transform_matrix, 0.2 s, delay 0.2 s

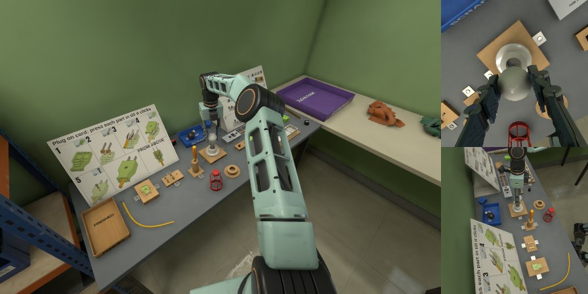R 698 -1 924, -1 0 -100, 8 -100 0, 42. Camera 1 117 1519, 71 -16 -68, -22 -97 0
matrix: 0.996 0.083 -0.015 0.698 0.083 -0.997 0.001 -0.001 -0.015 -0.002 -1.000 0.924; gripper: 0.042

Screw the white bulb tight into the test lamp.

matrix: 0.996 0.086 -0.007 0.701 0.086 -0.996 0.000 0.000 -0.007 -0.001 -1.000 0.918; gripper: 0.032
